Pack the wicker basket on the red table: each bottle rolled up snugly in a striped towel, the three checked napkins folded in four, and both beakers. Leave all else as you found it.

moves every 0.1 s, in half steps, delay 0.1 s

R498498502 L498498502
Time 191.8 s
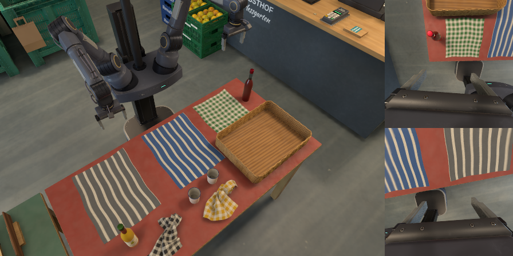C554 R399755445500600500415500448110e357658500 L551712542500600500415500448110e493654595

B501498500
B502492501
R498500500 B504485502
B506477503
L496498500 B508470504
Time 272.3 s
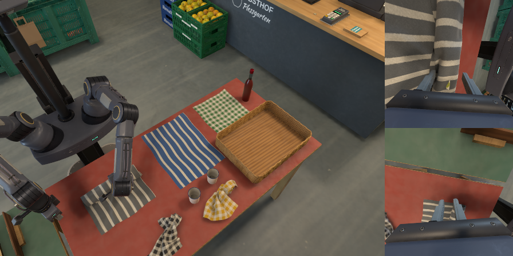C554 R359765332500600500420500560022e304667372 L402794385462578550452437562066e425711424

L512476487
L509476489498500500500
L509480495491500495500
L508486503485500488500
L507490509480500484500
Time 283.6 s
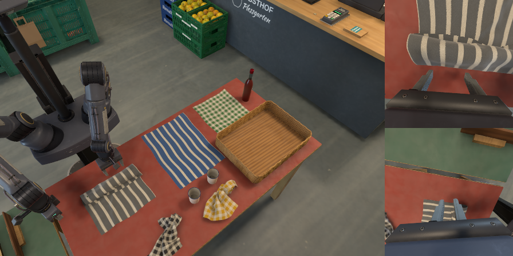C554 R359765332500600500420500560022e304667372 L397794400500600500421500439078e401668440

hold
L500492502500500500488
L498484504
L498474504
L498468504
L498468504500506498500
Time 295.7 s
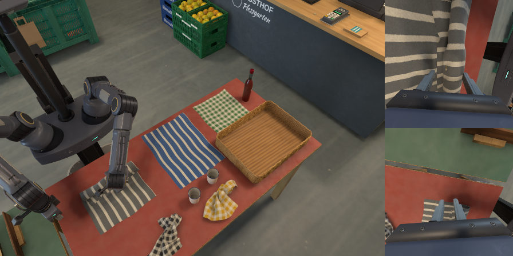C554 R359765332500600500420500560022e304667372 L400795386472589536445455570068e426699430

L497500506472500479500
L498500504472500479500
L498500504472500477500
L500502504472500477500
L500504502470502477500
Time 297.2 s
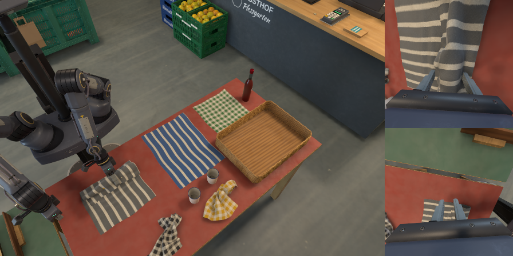C554 R359765332500600500420500560022e304667372 L398800389523593472443536574068e369672430

L505490491485500490500e328558491
L507498491489500493500e390560492
L509506493494500495500
L504508496
hold
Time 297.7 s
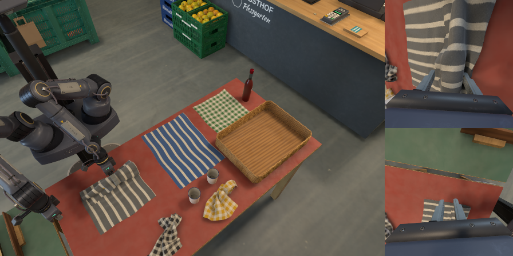C554 R359765332500600500420500560022e304667372 L399799387528589465445545571068e343683428

hold
hold
hold
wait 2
L500502502498500500460
L500502502498500500460
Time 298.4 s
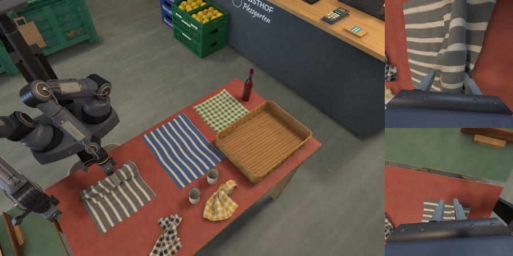C554 R359765332500600500420500560022e304667372 L399799387528589465445545571068e343683428

L498500504498502498460
hold
L500500504500500500500
L500498502500498500490
L500498502500500500490
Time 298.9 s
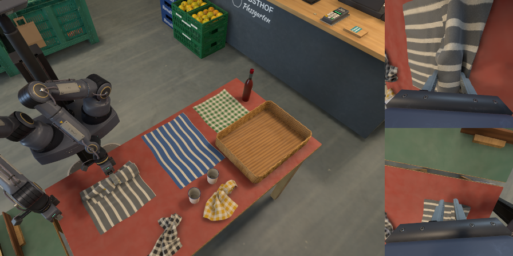C554 R359765332500600500420500560022e304667372 L399799387528589464446545571051e341684428

L500498504500500500490
L502498502500500500490
hold
hold
L500498504
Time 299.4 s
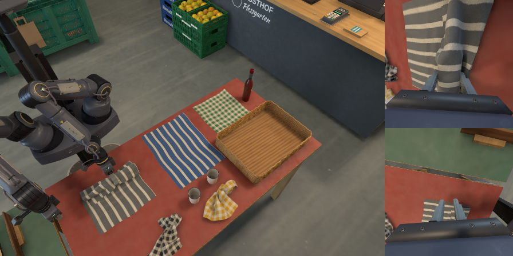C554 R359765332500600500420500560022e304667372 L399799387528589464446545571051e341683428

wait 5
L502498504
hold
hold
L500498504
hold
L500496504
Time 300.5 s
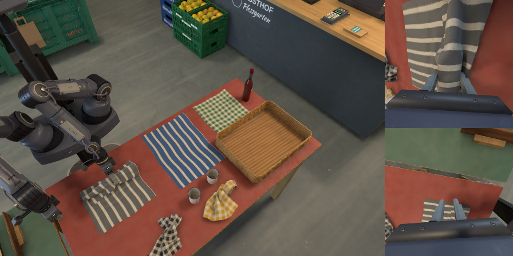C554 R359765332500600500420500560022e304667372 L399799388528589464446545571051e341684428

L499490506
L497484508500498502500
L493478511502498502500
L488482517508498505500
L488486521511500507500
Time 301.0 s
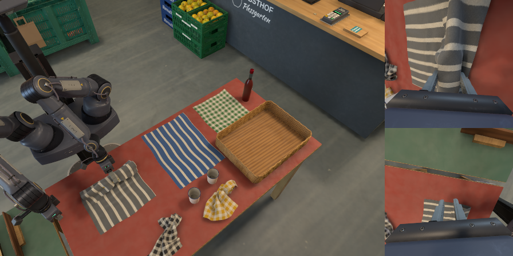C554 R359765332500600500420500560022e304667372 L397797390526591468444541572051e351675431

L488486519509500509500e686442527
L488482517509500511500e674468532
L483484522515500512500e644490530
L486486519517500514500e616506527
L488492515518500516500
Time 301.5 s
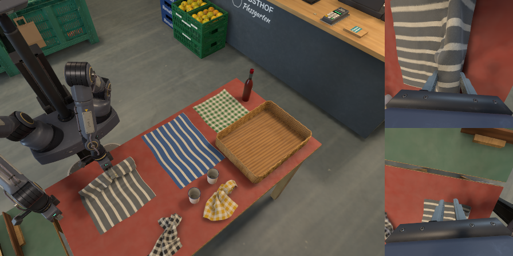C554 R359765332500600500420500560022e304667372 L394794395516597480440525576051e394667439

L493494509520500516500
L495494508520500516500
L495494506520502516500
L495494506520502516500
L495494506517500514500
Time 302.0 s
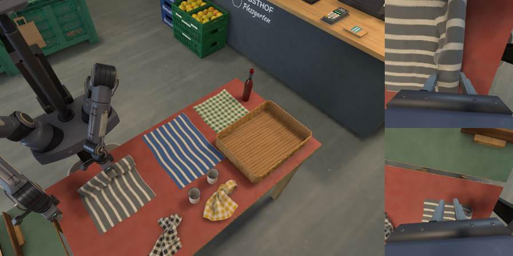C554 R359765332500600500420500560022e304667372 L392793396500600501439499579051e413674441

L498494504513500510500
L498496504508500505500
hold
hold
hold
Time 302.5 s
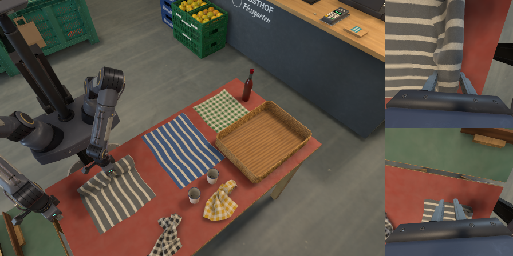C554 R359765332500600500420500560022e304667372 L392793397495600507439491579051e416676441

hold
hold
hold
L500496500
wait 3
L500496502504500502500
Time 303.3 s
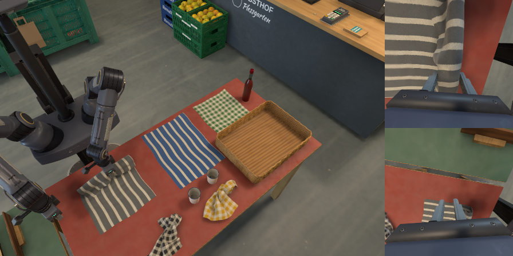C554 R359765332500600500420500560022e304667372 L392793396495600507439492579051e416676440

L500498502509500507500
L500502502513500512500
L498504502517500514500
L500504502519500514500
L500504502519500514500
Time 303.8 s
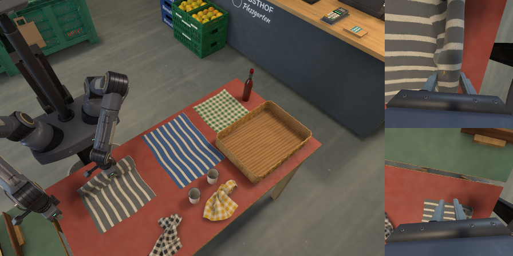C554 R359765332500600500420500560022e304667372 L392795396486597518440477577051e421684437

L500504502519500514500
L500502502519500512500
L500502502519500514500
L500504502517500514500
L500504502519500514500
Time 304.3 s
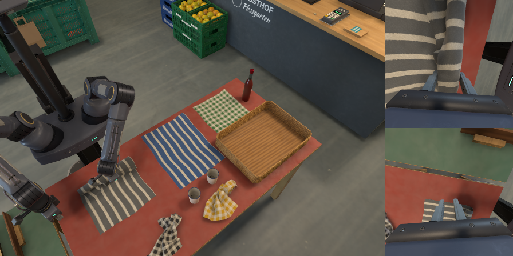C554 R359765332500600500420500560022e304667372 L392797396473590535445456571051e426694433

L500502502519500514500
L500500502513500510500
L500498502509500507500
L498498502
hold
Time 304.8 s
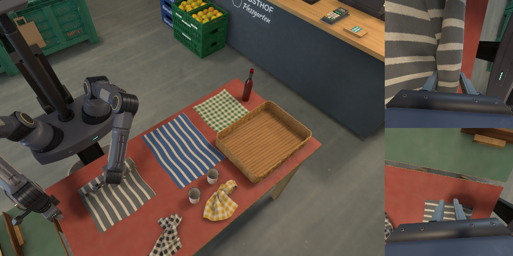C554 R359765332500600500420500560022e304667372 L392798396464581546450441564051e427702429

hold
hold
L500500502500500500510
L500500502500500500507
hold
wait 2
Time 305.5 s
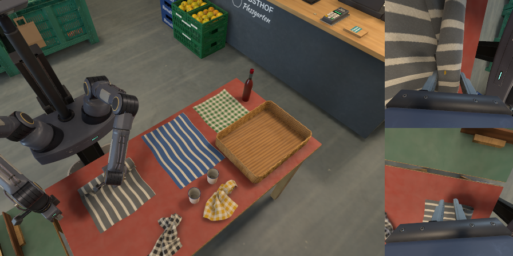C554 R359765332500600500420500560022e304667372 L392798396464581546450441564058e427702429

hold
hold
hold
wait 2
L500496500
L502492498
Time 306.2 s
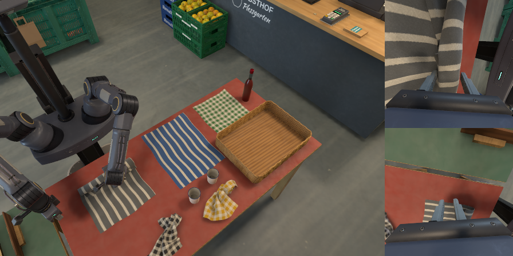C554 R359765332500600500420500560022e304667372 L392798396464581546450441564058e427702429

L504488496
L505486494
L505486494
L504490496
hold
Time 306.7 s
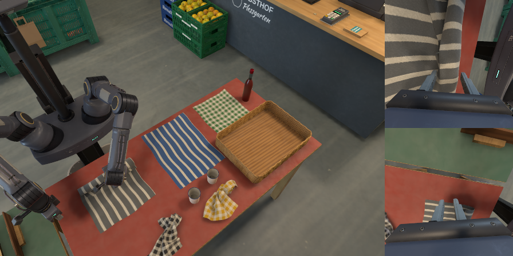C554 R359765332500600500420500560022e304667372 L393795394464581546450441564058e426701429

L500498502
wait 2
L500500504494500495526
L500500504489500491500
L499500506481500486500
L499500506474500481500
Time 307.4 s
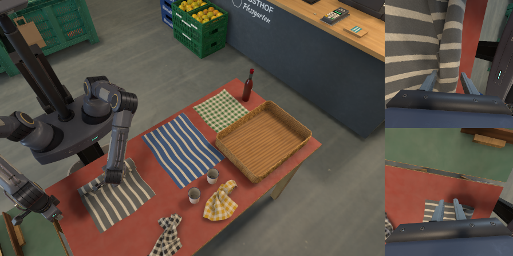C554 R359765332500600500420500560022e304667372 L393795395468585541448448567069e426696432

L501500508472500479500
L501500508472500477500
L501500506472500477500
L501498506472500479500
L501498506472500479500
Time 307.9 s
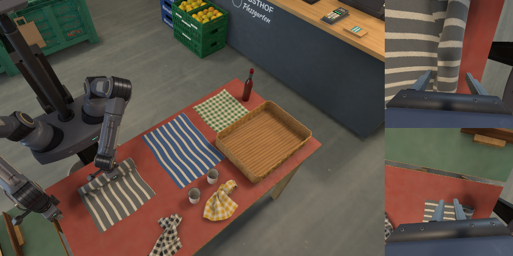C554 R359765332500600500420500560022e304667372 L394796396487598517440478577084e420681438

L501496506472500479500
L501496506472500479500
L501496506472500479500
L499496506478500483500
L499496506485500488500
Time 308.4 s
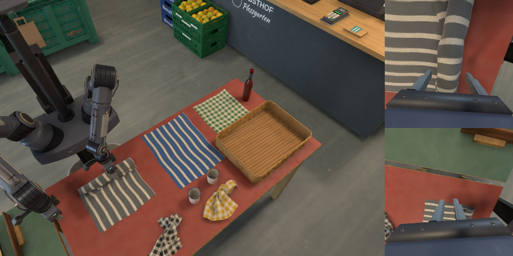C554 R359765332500600500420500560022e304667372 L394795397507599491439511578084e405670440

L500498504493500493500
L500498502
hold
hold
L500492500504500502500
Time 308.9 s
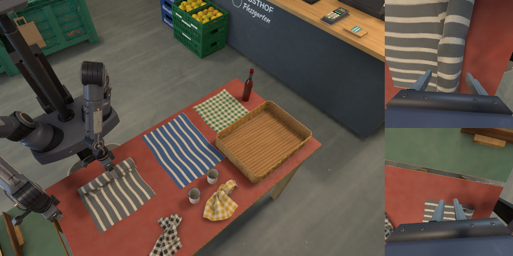C554 R359765332500600500420500560022e304667372 L394795398511599487439517578084e401668440

L500484500507500507500
L502476500513500510500
L502470502517500512500
L500472502513500512500
L500480502509500509500
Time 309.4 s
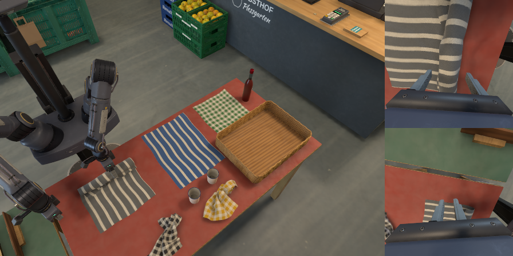C554 R359765332500600500420500560022e304667372 L394789397503600497438504579084e410670444

L500490502
L500496502502500502500
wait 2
L500500502500500500460
L500500502500500500460
L500500502500500500460
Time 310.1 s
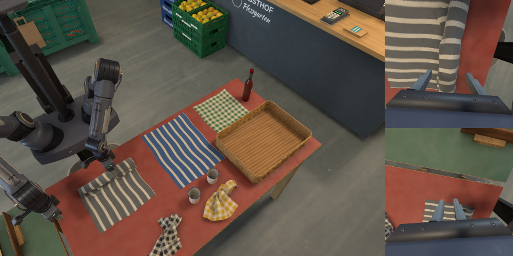C554 R359765332500600500420500560022e304667372 L394788397500600500439500579084e413670446

hold
L500498502498500500460
L500498502498500500460
L500498502500500500472
hold
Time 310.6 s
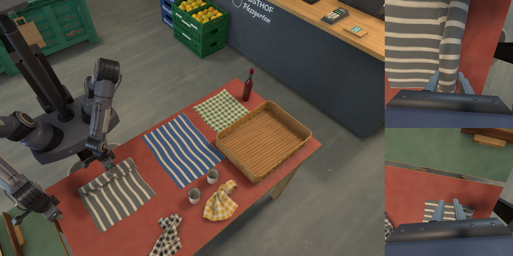C554 R359765332500600500420500560022e304667372 L394788397500600500439500579032e413670446

hold
hold
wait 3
L495500508
L492502515
L492504521
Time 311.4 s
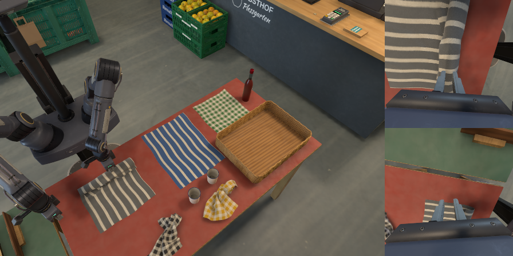C554 R359765332500600500420500560022e304667372 L394788398500600500438500579016e413670446

L489506523
L492510517500500498500
L497514510
L498512504
L500508502
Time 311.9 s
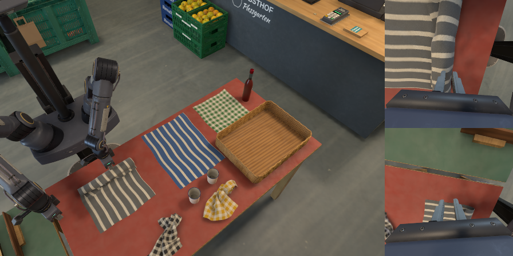C554 R359765332500600500420500560022e304667372 L392791402500600500439500579016e411670445

L500504502
hold
hold
hold
L500500498
L502504496
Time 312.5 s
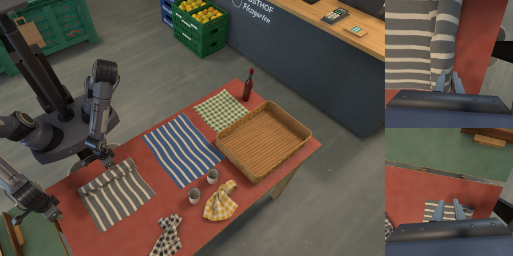C554 R359765332500600500420500560022e304667372 L392792402500600500439500579016e412670445

L505504494
L507504495
L507506493
L509506493
L509504493
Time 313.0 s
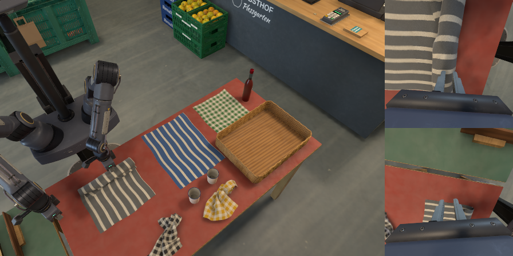C554 R359765332500600500420500560022e304667372 L394792400501600500439500579016e412671444

L509504493
L509506493
L507504493
L507504495500500500500
L509504495
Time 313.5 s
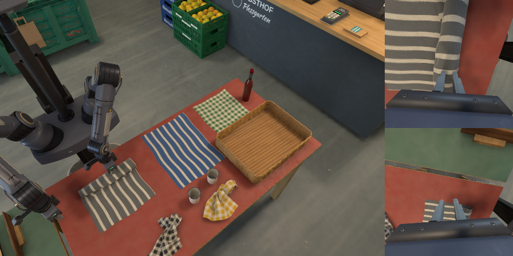C554 R359765332500600500420500560022e304667372 L396792397500600500439500579016e413672443

L509504495
L507504495
L507504493
L507504493
L507506495
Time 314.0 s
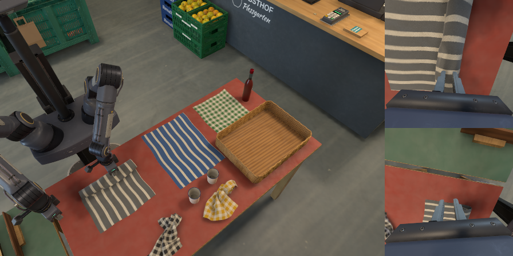C554 R359765332500600500420500560022e304667372 L398792394500600500439500579017e415674442

L507506493
L509506493
L509504493
L509504493
L509504491
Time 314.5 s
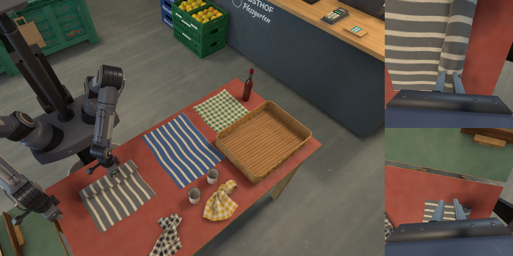C554 R359765332500600500420500560022e304667372 L400792392500600500439500579017e416675442

L509506491
L509506491
L509506493
L507506495
L507504493
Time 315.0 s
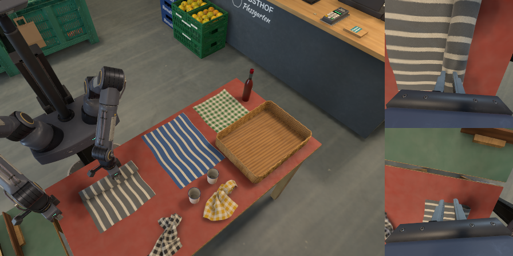C554 R359765332500600500420500560022e304667372 L402792389500600500439500579016e417676441

L509504493
L509504493
L509504493
L509506493
L507504493
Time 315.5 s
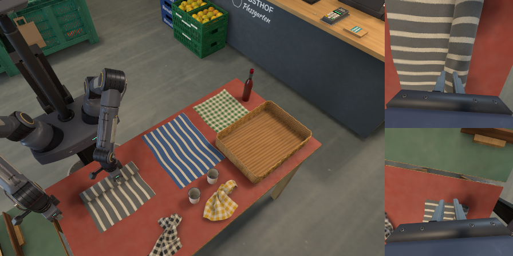C554 R359765332500600500420500560022e304667372 L404793386500600500439500579016e418678440

L507500493
L507502493
L507506493
L507508493
L507506495
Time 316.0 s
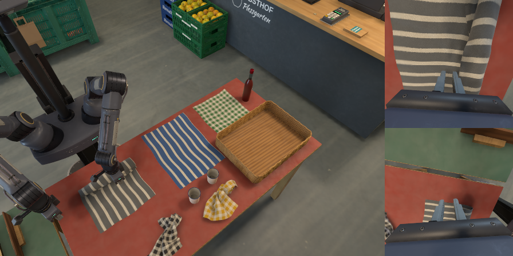C554 R359765332500600500420500560022e304667372 L406794384500600500439500579016e418680438

L504506496
hold
hold
hold
hold
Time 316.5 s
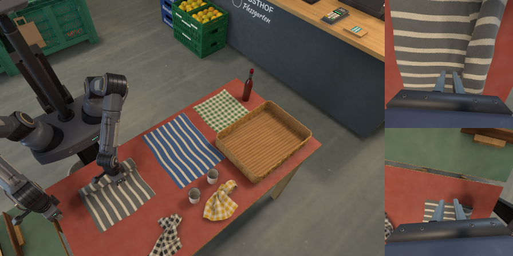C554 R359765332500600500420500560022e304667372 L407795383500600500439500579016e419681438

hold
L496490504500500500540
L493482505500500500540
L489474509498500500540
L485468512498500500540
L482474516496500498540
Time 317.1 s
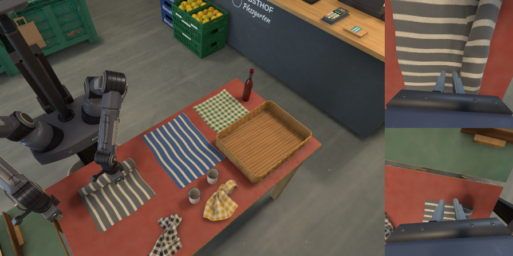C554 R359765332500600500420500560022e304667372 L405791384501600499439501579020e417677441

L479484524492500495540
L479492528489500491536
L478498532485500490500
L476500532485500488500
L476500532487500488500
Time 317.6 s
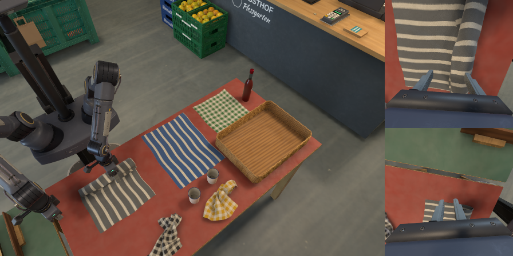C554 R359765332500600500420500560022e304667372 L400788390506599491439511579078e411670444

L479502530487500488500
L481506528485500488500
L484514520485500488500
L488524513485500490500
L495526506487500490500
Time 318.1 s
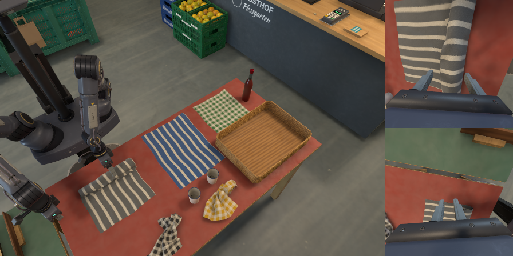C554 R359765332500600500420500560022e304667372 L395790397517596478441528576078e393663444

L499522506493500493500e415514468
L501520506494498495500e493516477
L504520498494498497500e532518479
L505522494e535520478
L505518494
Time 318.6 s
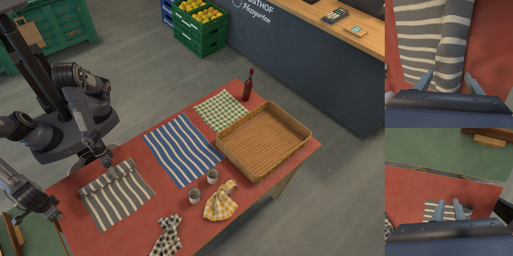C554 R359765332500600500420500560022e304667372 L394797397523593470443537573078e381668434

L502512496
hold
hold
hold
L500500502500500500460
